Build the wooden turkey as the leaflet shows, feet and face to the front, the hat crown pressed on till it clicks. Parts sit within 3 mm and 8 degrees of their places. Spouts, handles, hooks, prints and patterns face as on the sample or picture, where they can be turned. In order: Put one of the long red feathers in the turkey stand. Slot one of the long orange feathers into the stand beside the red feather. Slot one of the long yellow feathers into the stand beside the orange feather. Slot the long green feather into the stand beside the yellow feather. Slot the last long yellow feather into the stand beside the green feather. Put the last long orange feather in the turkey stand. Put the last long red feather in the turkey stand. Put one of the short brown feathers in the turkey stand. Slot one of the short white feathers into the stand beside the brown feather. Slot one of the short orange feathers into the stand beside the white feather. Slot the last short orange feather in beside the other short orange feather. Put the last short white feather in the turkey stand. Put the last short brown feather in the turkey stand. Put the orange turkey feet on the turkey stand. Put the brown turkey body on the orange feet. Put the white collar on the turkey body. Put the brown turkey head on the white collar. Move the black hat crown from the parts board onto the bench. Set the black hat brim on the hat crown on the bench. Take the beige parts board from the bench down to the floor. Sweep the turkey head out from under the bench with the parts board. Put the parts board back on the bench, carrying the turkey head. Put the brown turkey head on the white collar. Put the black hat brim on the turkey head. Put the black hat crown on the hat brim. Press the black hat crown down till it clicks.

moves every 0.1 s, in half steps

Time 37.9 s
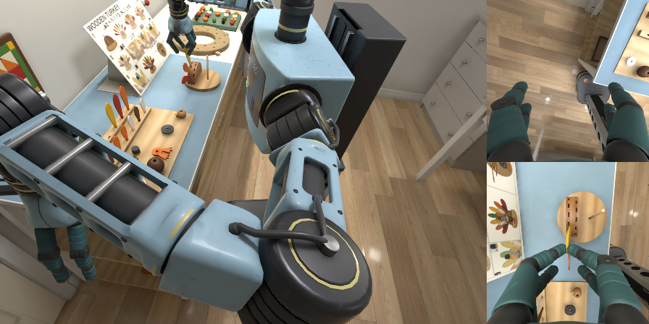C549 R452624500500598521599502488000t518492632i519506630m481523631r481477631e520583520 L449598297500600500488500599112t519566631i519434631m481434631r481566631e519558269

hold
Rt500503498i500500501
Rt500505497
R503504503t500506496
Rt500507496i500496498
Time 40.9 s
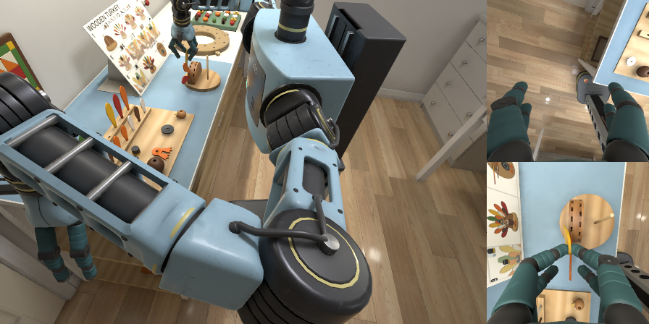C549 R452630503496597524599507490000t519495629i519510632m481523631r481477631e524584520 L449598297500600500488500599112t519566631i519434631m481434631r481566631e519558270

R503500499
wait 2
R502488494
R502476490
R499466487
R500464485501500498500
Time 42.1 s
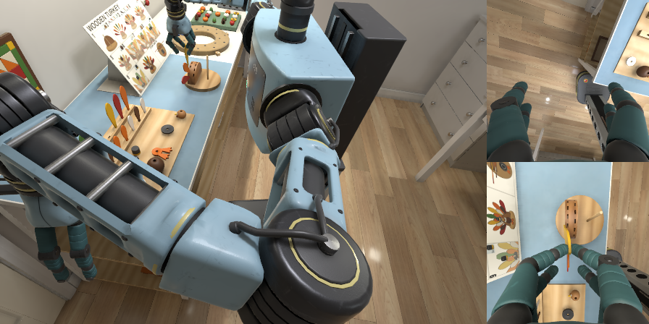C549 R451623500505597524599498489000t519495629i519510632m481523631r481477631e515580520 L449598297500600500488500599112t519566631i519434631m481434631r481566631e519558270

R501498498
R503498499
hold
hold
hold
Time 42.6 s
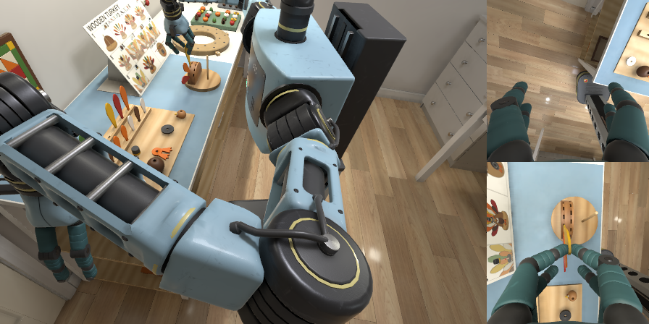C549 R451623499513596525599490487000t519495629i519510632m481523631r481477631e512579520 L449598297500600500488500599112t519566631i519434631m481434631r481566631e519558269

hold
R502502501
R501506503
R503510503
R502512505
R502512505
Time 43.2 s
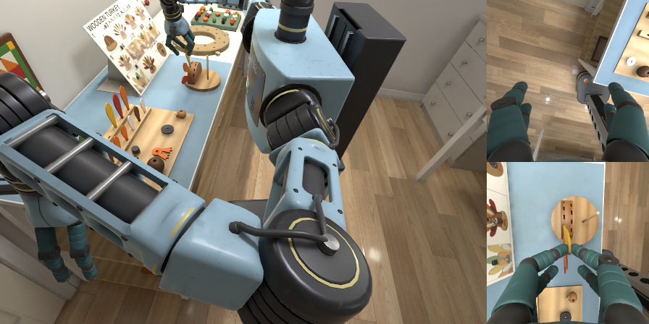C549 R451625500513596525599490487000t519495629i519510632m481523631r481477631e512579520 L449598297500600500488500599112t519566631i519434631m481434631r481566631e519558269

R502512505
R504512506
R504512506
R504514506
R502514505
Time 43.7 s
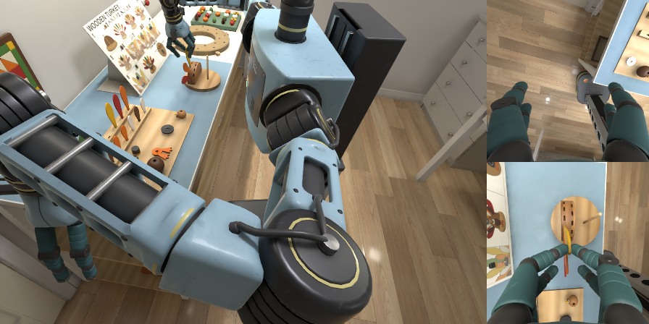C549 R452627501513596525599490487000t519495629i519510631m481523631r481477631e513580520 L449598297500600500488500599112t519566631i519434631m481434631r481566631e519558269

R502514505
R502512505
R503508503
hold
R502498501
R502498501
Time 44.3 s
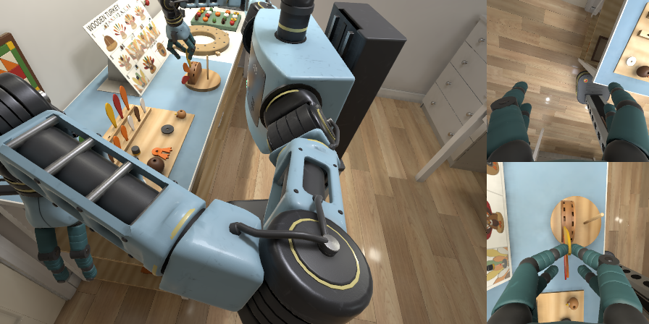C549 R452629502513596525599490487000t519494629i519510631m481523631r481477631e514580520 L449598297500600500488500599112t519566631i519434631m481434631r481566631e519558269

hold
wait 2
R503500499
Rt499499501i500496499
Rt500500501i500498500
R502502501t500500499i500501500
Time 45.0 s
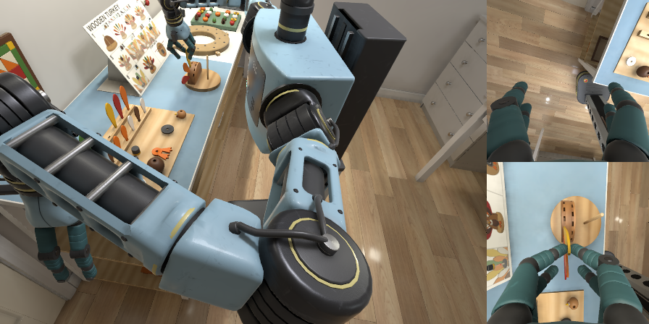C549 R452629502513596525599490487001t519493630i519510632m481523631r481477631e514580520 L449598297500600500488500599112t519566631i519434631m481434631r481566631e519558269

Rt500499499i500503500m500503500r500497500
R502500501t500496499i500505499m500505500r500495500
R500484494t500485501i500513499m500507500r500493500
R500462485i500511500m500503500r500497500
R491446464497500501500i500507500m500498500r500502500
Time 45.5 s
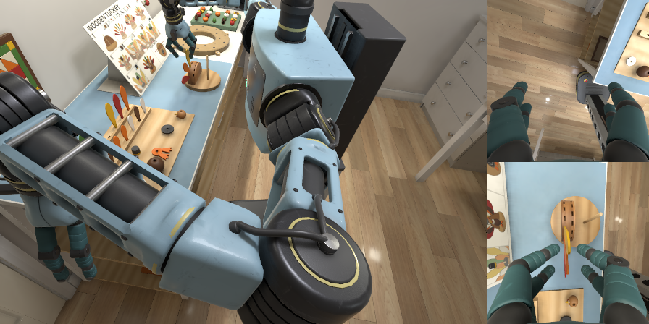C549 R451626501513596525599490487026t519480630i519522631m481529631r481471631e514580520 L449598297500600500488500599112t519566631i519434631m481434631r481566631e519558269

R482438440496500500500t500496501m500494500r500505500
R468450412493500501500m500495500r500505500
R455468390490502504500
R444490376487502505500
R441504368484502506500
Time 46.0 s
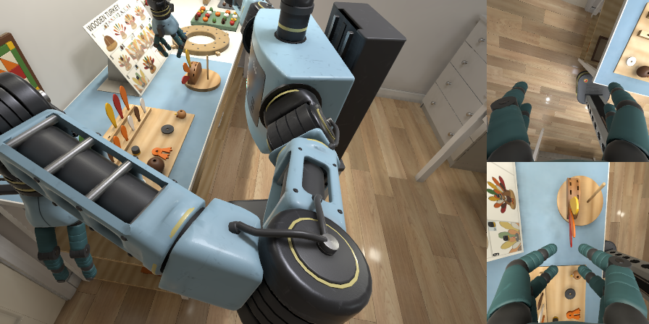C549 R443619482511597520599491487029t519477631i519523631m481523631r481477631e500575517 L449598297500600500488500599112t519566631i519434631m481434631r481566631e519558270

R438512365482502506500
R438516365482500506500e401470452
R437518367482500506500
R435518366482500506500
R435518366482502507500
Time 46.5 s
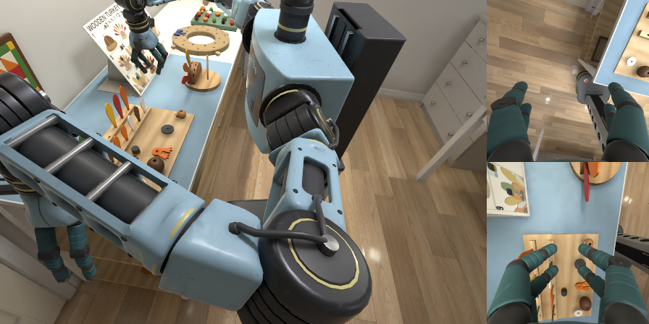C549 R432622459509599511599493488029t519477631i519523631m481523631r481477631e481569508 L449598297500600500488500599112t519566631i519434631m481434631r481566631e519558269

R435518366482502507500
R432518367482502507500
R432518367482502507500
R432516367482502507500
R432516367483500508500e436500405
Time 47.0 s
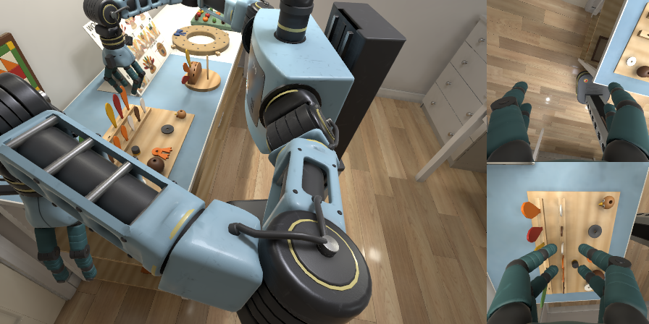C549 R417626430505600498599495487029t519477631i519523631m481523631r481477631e464569492 L449598297500600500488500599112t519566631i519434631m481434631r481566631e519558269

R432516367483500508500
R432514367483502508500
R432514367483502508500
R432512367481502509500
R434510368481502509500
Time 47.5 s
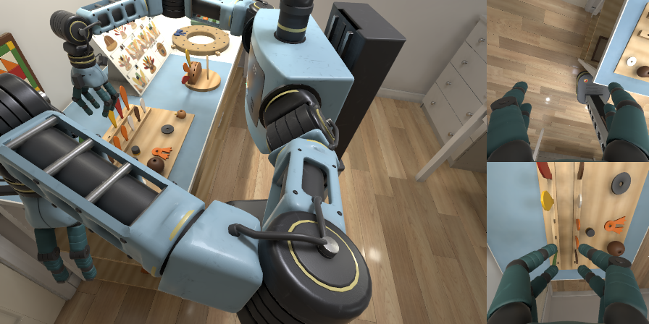C549 R404628403502599488599497487029t519477631i519523631m481523631r481477631e453570471 L449598297500600500488500599112t519566631i519434631m481434631r481566631e519558269

R435510372483502510500
R445510390485502509500
R456514414489500506500
R471514444491500505500
hold
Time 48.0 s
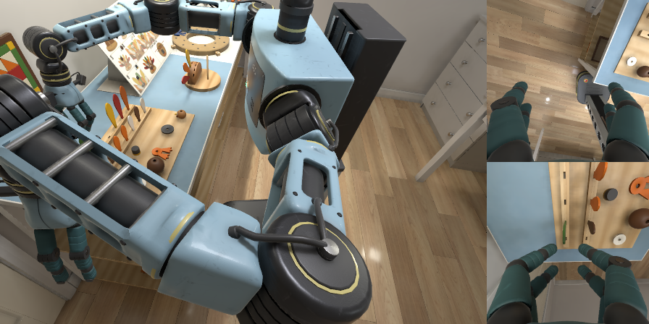C549 R394631384499598480599499487029t519477631i519523631m481523631r481477631e450574450 L449598297500600500488500599112t519566631i519434631m481434631r481566631e519558269

hold
hold
hold
hold
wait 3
R502498505
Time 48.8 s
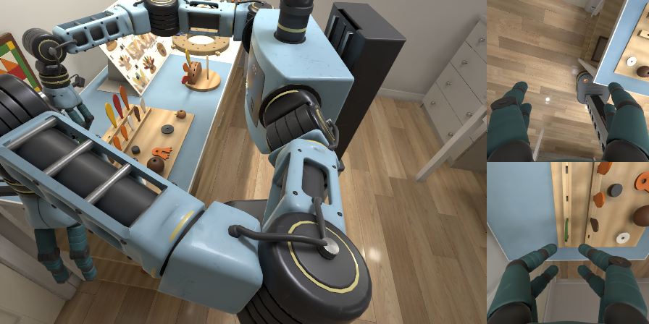C549 R393631384497598479599500486029t519477631i519523631m481523631r481477631e450575448 L449598297500600500488500599112t519566631i519434631m481434631r481566631e519558269

hold
hold
hold
R504518502
R504536502
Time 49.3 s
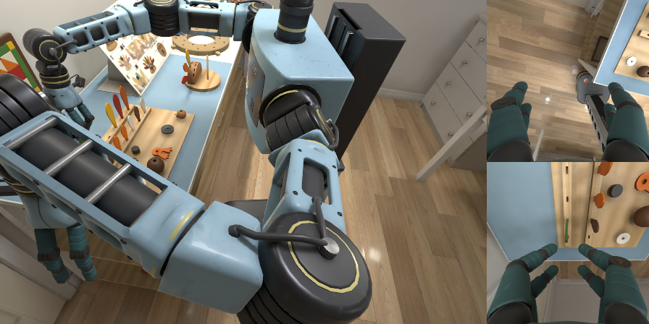C549 R393631384497598479599500486029t519477631i519523631m481523631r481477631e450575449 L449598297500600500488500599112t519566631i519434631m481434631r481566631e519558269

R504548502
R504548502
R503534503
R503520503
hold
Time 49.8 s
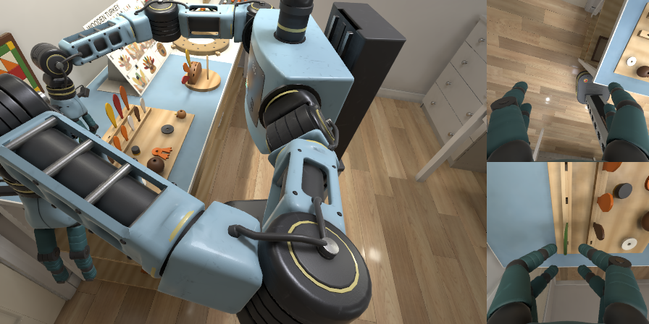C549 R394640384498598479599500486029t519477631i519523631m481523631r481477631e450579448 L449598297500600500488500599112t519566631i519434631m481434631r481566631e519558269

hold
hold
Rt499508500i500492500
Rt499516499i500490500
Ri500490500
Ri500489499
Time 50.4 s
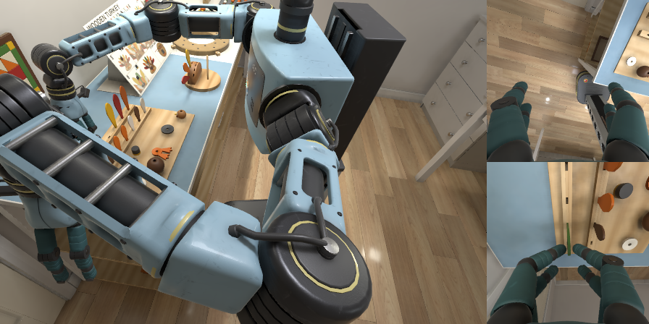C549 R393640384497598479599500486008t518490631i519515631m481523631r481477631e450579448 L449598297500600500488500599112t519566631i519434631m481434631r481566631e519558269

hold
hold
Rt501502500i500493498
Rt501503500i500490497
Rt501504499i500488495
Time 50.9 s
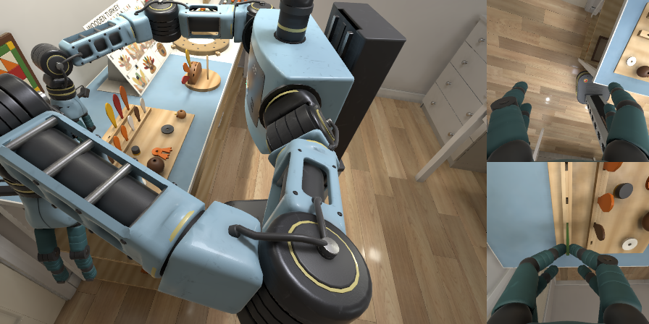C549 R393640384497598479599500486000t519492631i519508631m481523631r481477631e450579448 L449598297500600500488500599112t519566631i519434631m481434631r481566631e519558269

Rt501506498i500487494
Rt500508497i500487493
Rt499509496
hold
hold
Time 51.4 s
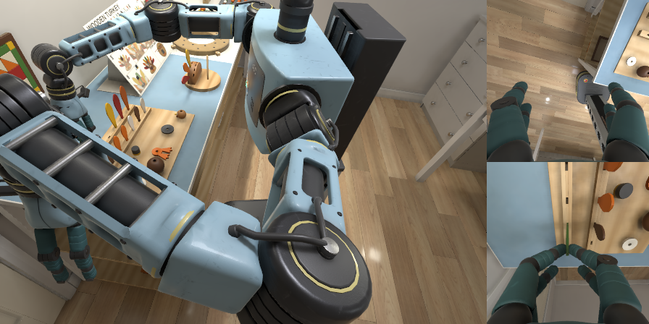C549 R393640384497598479599500486000t519492631i519507631m481523631r481477631e450579448 L449598297500600500488500599112t519566631i519434631m481434631r481566631e519558269

R504478502
R505456504
R511432515
R519420532
R533414560
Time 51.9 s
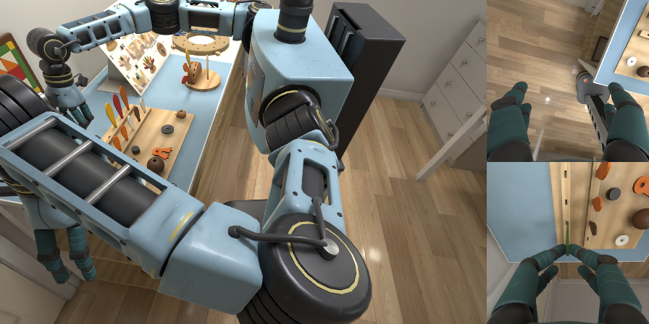C549 R395630386497598479599500486000t518492631i519507631m481523631r481477631e450575452 L449598297500600500488500599112t519566631i519434631m481434631r481566631e519558269

R548416587
R557420607
R563428618
R564436625
R565442629
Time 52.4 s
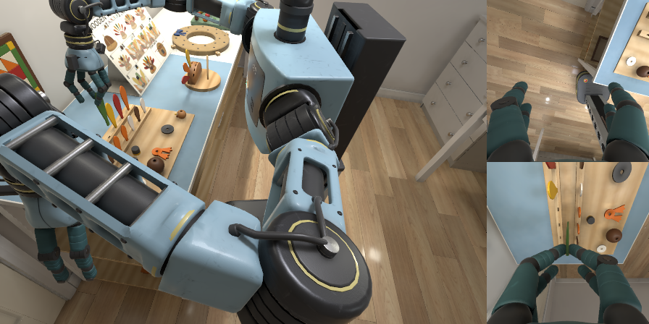C549 R405615407496598479599501486000t518492631i519507631m481523631r481477631e455568475 L449598297500600500488500599112t519566631i519434631m481434631r481566631e519558269

R561448632e564482616
R560454636
R557458637
R556462639
R554464640
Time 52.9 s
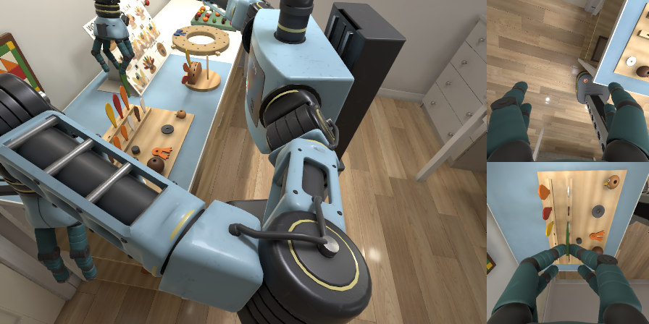C549 R416607433496598479599501486000t518492631i519507631m481523631r481477631e469566497 L449598297500600500488500599112t519566631i519434631m481434631r481566631e519558269

R551468641
R551468641503498499500
R551470641
R551472641
R550472643
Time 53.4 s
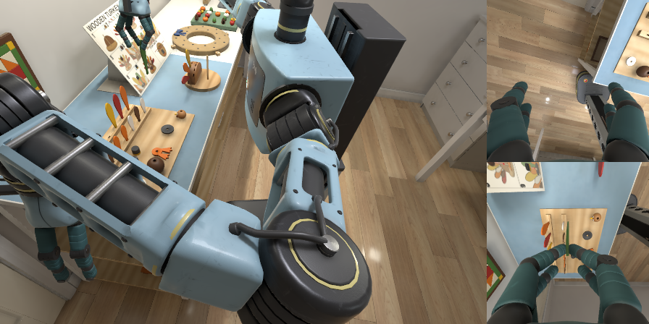C549 R426601460496598479599501487000t518492631i519507631m481523631r481477631e487569512 L449598297500600500488500599112t519566631i519434631m481434631r481566631e519558269

R553472642501500498500
R555472643
R558472640
R559472638
R564472636
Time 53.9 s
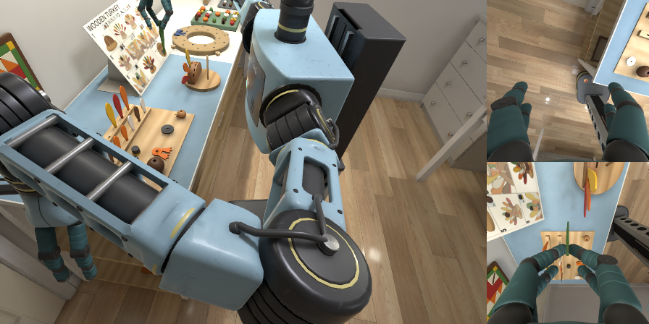C549 R436595487496598479599501486000t518492631i519507631m481523631r481477631e503574518 L449598297500600500488500599112t519566631i519434631m481434631r481566631e519558269

R568474633
R574482627e568512509
R577492620e576500506 Le499494502
R572528602e586492502
R563566583
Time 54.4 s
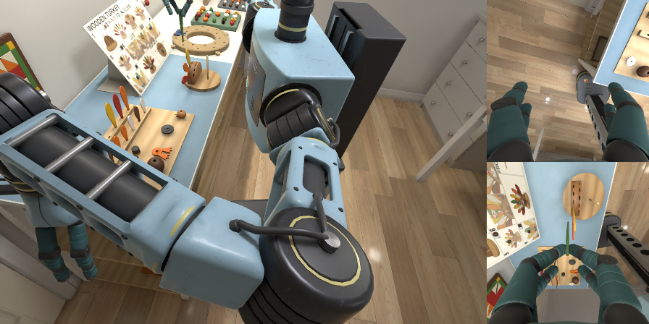C549 R448594509497598478599500486000t518492631i519507631m481523631r481477631e518576520 L449598297500600500488500599112t519566631i519434631m481434631r481566631e519558270

R545600558
R529618538
R517612520
R511592511
R507560503
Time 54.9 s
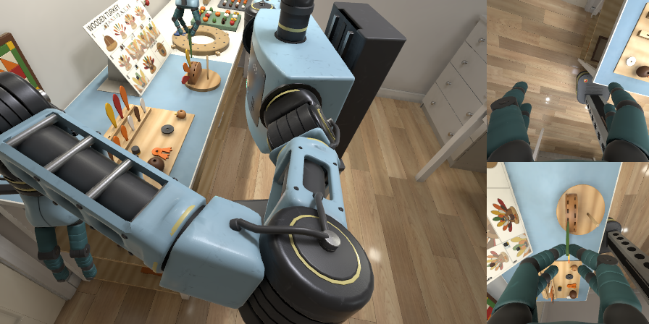C549 R454615517497598479599500487000t518492631i519507631m481523631r481477631e530575519 L449598297500600500488500599112t519566631i519434631m481434631r481566631e519557270

hold
hold
hold
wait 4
R502498496
hold
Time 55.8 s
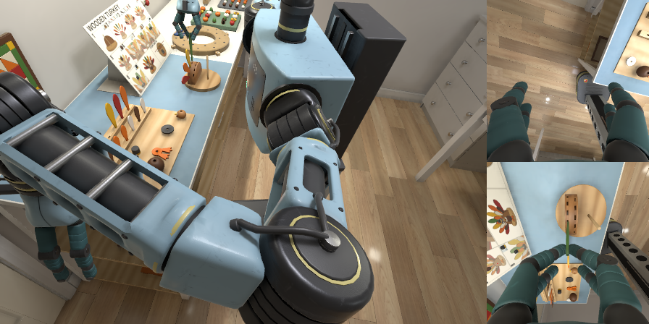C549 R454618517497598479599500487000t518492631i519507631m481523631r481477631e531575519 L449598297500600500488500599112t519566631i519434631m481434631r481566631e519557270

hold
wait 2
R502500501
R501506503
R501510503
R501512503
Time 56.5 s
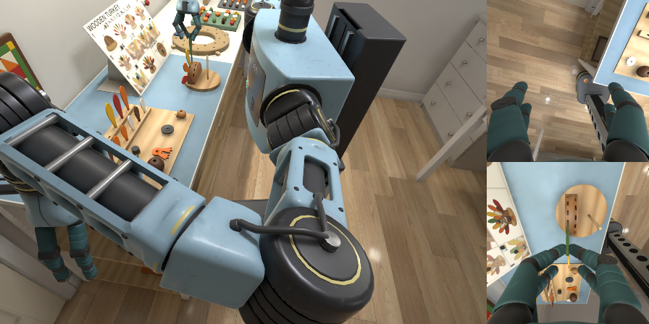C549 R454618517497598479599500487000t518492631i519507631m481523631r481477631e531574519 L449598297500600500488500599112t519566631i519434631m481434631r481566631e519557270

R502514501
R503514499e502508501
R503514499
R501514498
R501514498
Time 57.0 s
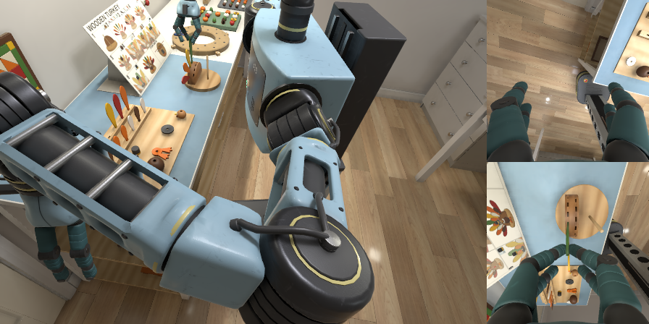C549 R454622517497598479599500487000t518492631i519507631m481523631r481477631e531575519 L449598297500600500488500599112t519566631i519434631m481434631r481566631e519557270

R501514498
R503514499
R503514499
R502512501
hold
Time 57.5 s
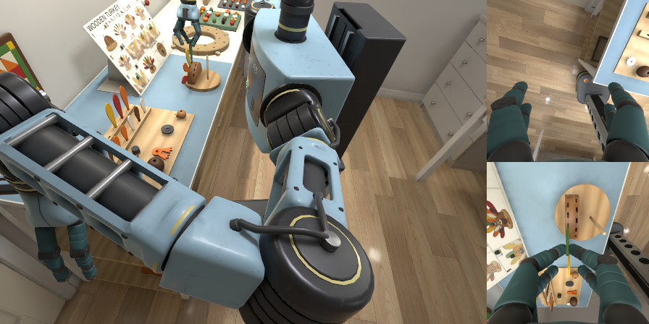C549 R454624517497598479599500487000t518492631i519507631m481523631r481477631e531575519 L449598297500600500488500599112t519566631i519434631m481434631r481566631e519557270

hold
hold
R503502499t500501500i500499500
Rt500501500i500499500
Rt500498500i500501500m500502500r500498500
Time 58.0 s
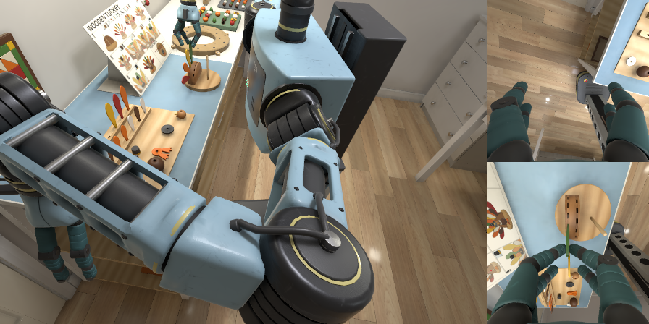C549 R454625517497598480599500487001t518491632i519509631m481523631r481477631e531575519 L449598297500600500488500599112t519566631i519434631m481434631r481566631e519557270

R503496499t500496499i500503499m500504500r500496500
R503476499t500489499i500511499m500508500r500492500
R502456496t500486500i500514500m500506500r500494500
R492444483502500501500t500490500m500501500r500499500
R483444464m500496500r500505500
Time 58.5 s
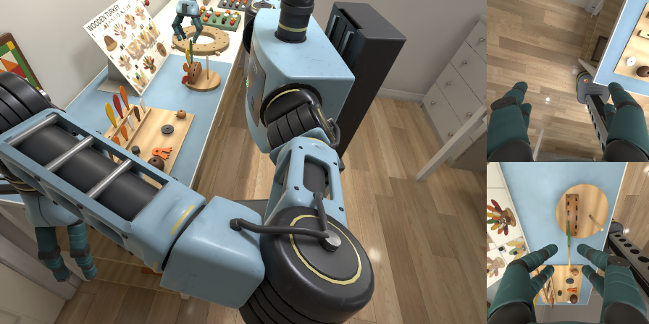C549 R453619516497598480599501487028t518477631i519522631m481529631r481471631e531575519 L449598297500600500488500599112t519566631i519434631m481434631r481566631e519557270

R463458434504500500500i500502500m500494500r500506500
R448476406504500500500m500495500r500505500
R435494388507500499500
R430506377507500499500
R429514375507500499500
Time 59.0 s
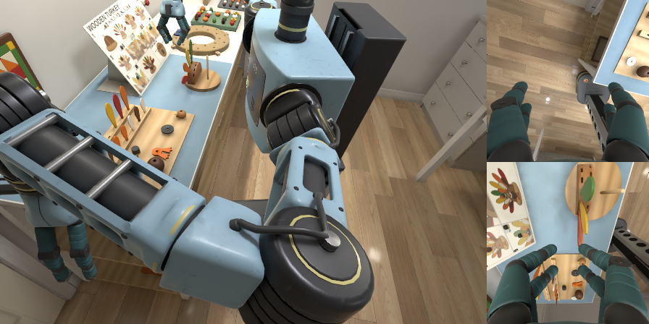C549 R442616498498599484599500486030t518477631i519523631m481524631r481477631e519575520 L449598297500600500488500599112t519566631i519434631m481434631r481566631e519557270

R430518373506500500500
R430522373506500500500
R429524375506500500500
R429526375506500500500
R429528375506500500500e378510455
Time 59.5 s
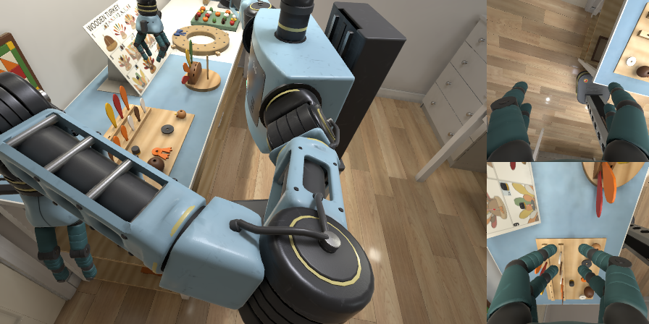C549 R429620476499599489599500487030t518477631i519523631m481523631r481477631e497577516 L449598297500600500488500599112t519566631i519434631m481434631r481566631e519557270

R432528373506500500500e382508446
R431528375506500500500
R431526375508500501500
R431524375508500501500
R432522373508500501500
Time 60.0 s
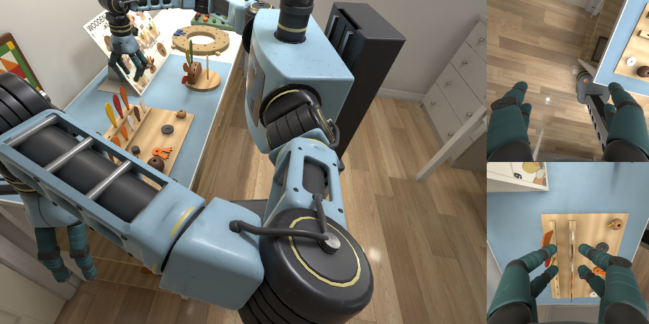C549 R414626449500600495599499487030t518477631i519523631m481523631r481477631e474578503 L449598297500600500488500599112t519566631i519434631m481434631r481566631e519557270

R432520373508500501500
R433520376506500500500
R437520382506500500500
R448522402506500502500
R462522425
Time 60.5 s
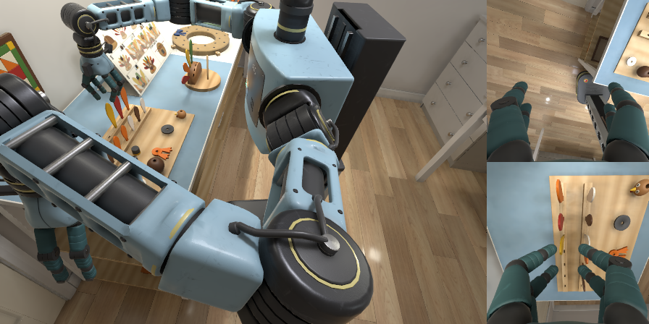C549 R401631426501600499599499487030t518477631i519523631m481523631r481477631e457580481 L449598297500600500488500599112t519566631i519434631m481434631r481566631e519558270

R477516458
R489510480
hold
R499500502500500500500
hold
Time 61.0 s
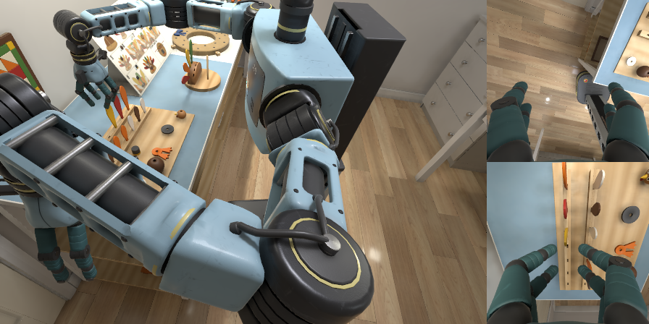C549 R399632422500600500599500487030t518477631i519523631m481523631r481477631e454580475 L449598297500600500488500599112t519566631i519434631m481434631r481566631e519558270

hold
hold
hold
hold
R503500503
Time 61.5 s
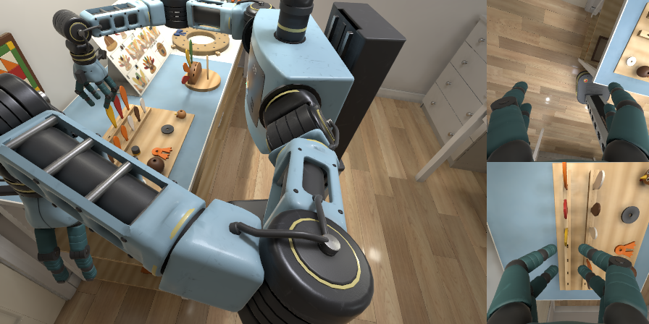C549 R399632422500600500599500487030t518477631i519523631m481523631r481477631e454580475 L449598297500600500488500599112t519566631i519434631m481434631r481566631e519558270

hold
R503500503
hold
hold
hold
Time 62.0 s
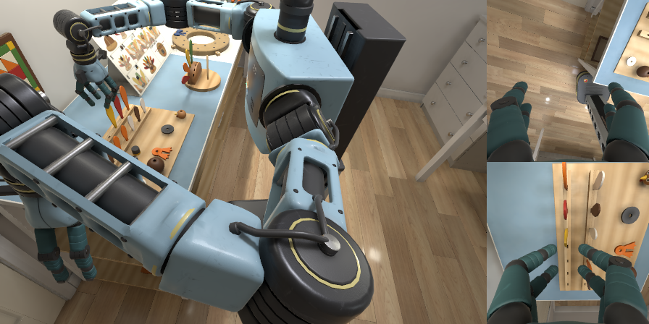C549 R399633422500600500599500487030t518477631i519523631m481523631r481477631e455580475 L449598297500600500488500599112t519566631i519434631m481434631r481566631e519558270

R501516503
R501532503
R501546503
R502546501499500502500
R502534501
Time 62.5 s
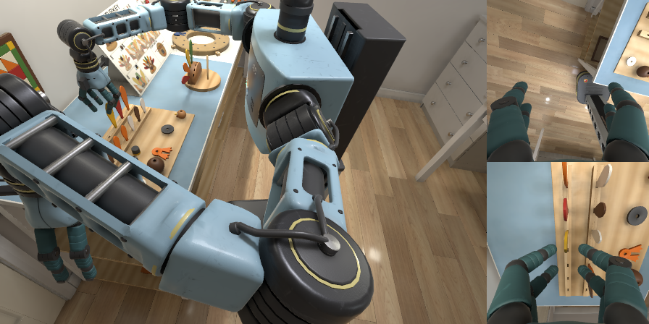C549 R399639422500600500599500487030t518477631i519523631m481523631r481477631e455583475 L449598297500600500488500599112t519566631i519434631m481434631r481566631e519558270

R502518501
hold
hold
hold
hold
Rt500517500i500490501
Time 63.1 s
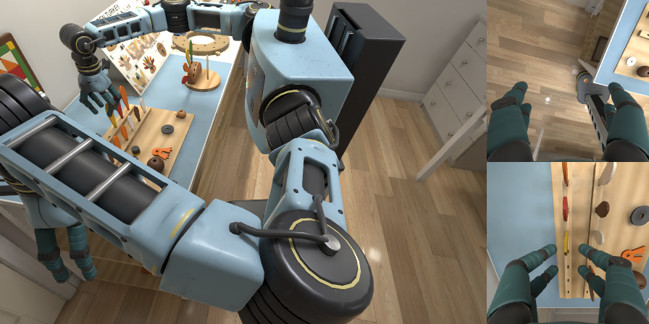C549 R399641422500600500599500487029t518477631i519523631m481523631r481477631e455584475 L449598297500600500488500599112t519566631i519434631m481434631r481566631e519558270

hold
Rt500513499i500490500
Ri500490498
Ri500492498
Ri500493498
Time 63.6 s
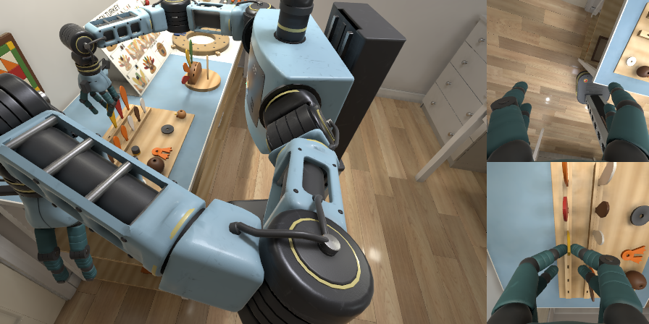C549 R399641422500600500599500487001t518493631i519510631m481523631r481477631e455584475 L449598297500600500488500599112t519566631i519434631m481434631r481566631e519558270

Ri500491497
Rt501502500i500488497
Rt501503499i500487495
Rt501506498i500486494
Rt500508497i500487493
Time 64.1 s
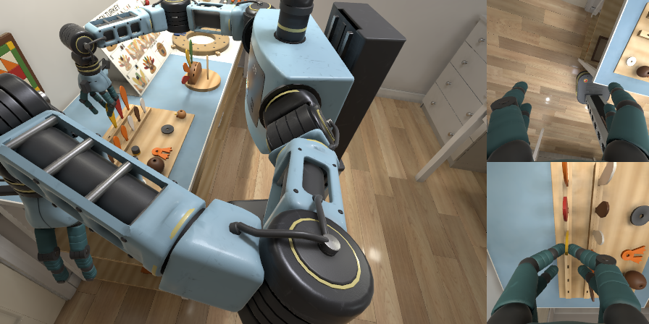C549 R399641422499600500599501487000t519491632i519506631m481523631r481477631e455584475 L449598297500600500488500599112t519566631i519434631m481434631r481566631e519558270

Rt499511496i500488494
hold
hold
R502478501
R504454502
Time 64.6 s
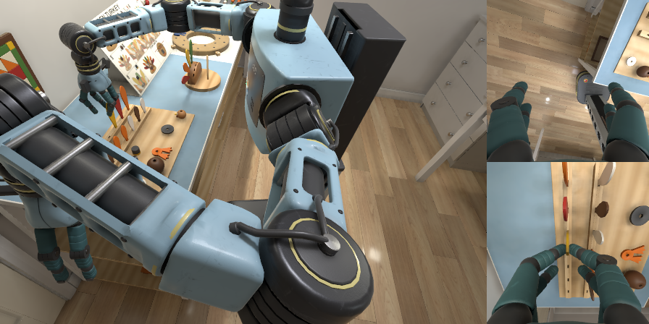C549 R399640422500600500599500487000t518492631i519507631m481523631r481477631e455584475 L449598297500600500488500599112t519566631i519434631m481434631r481566631e519558270

R509424504
R519404506
R544392514496500500500
R569388523494500500500e526458557
R595398536491500501500e542462581
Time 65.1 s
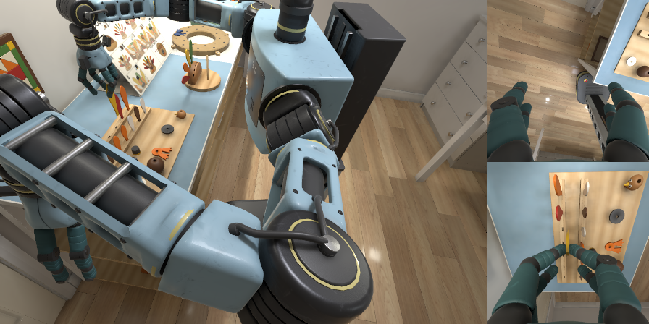C549 R405621424499600498599501487000t518492631i519507631m481523631r481477631e457577480 L449598297500600500488500599112t519566631i519434631m481434631r481566631e519558270

R610412553489500500500
R608430578489500500500
R597446604487500499500
R579460627488500497500
R564470640488500497500
